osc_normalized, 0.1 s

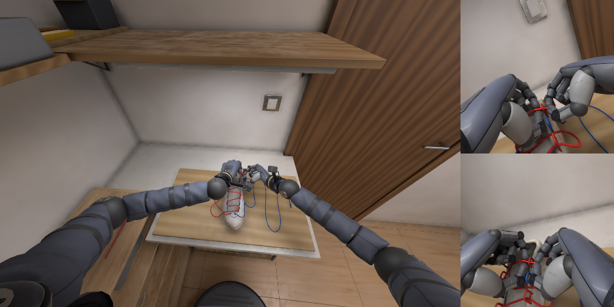R 575 -17 983, 6 87 -50, 100 -9 -4, 0, tips 18 37 106, 19 51 108, 6 44 65, -10 42 58, -22 41 53. L 580 -3 989, 39 -30 -87, -90 6 -42, 0, tips 18 -34 107, 19 -53 108, 6 -44 66, -10 -41 59, -22 -41 54. Base. Camera 132 7 1559, 71 6 -70, 8 -100 0

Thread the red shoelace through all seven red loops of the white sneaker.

[0.000, 0.000, 0.000, 0.000, 0.000, 0.000, 1.00, 0.000, 0.000, 0.000, 0.000, 0.000, 0.000, 0.000, 0.006, 0.005, 0.000, 0.000, 0.000, 0.000, 0.000, 0.000, 0.000, 0.000, 0.000, 0.000, 0.000, 0.000, 0.89, 0.001, 0.008, 0.000, 0.000, -0.017, 0.000, 0.000, 0.000, 0.006, 0.000, 0.000, 0.006, 0.000, 0.000, 0.000, 0.000, 0.000, 0.000]
